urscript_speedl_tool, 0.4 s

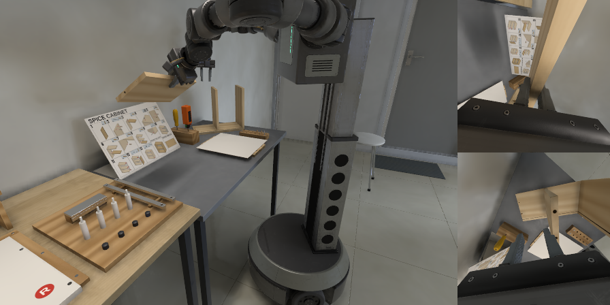R -154 200 1637, -6 99 -11, 95 9 30, 40. L -212 116 907, -59 57 57, -41 -82 40, 16. Base. Camera 1279, -1 40 91, 100 3 0

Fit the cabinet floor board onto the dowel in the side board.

speedl(in_tool([-0.036, 0.104, 0.041, -0.18, 0.16, 0.10]), a=5) # right
rq_move(163) # right
speedl(in_tool([0.000, 0.000, 0.000, 0.00, 0.00, 0.00]), a=5) # left
rq_move(254) # left
set_base([0.000, 0.000, 0.000])
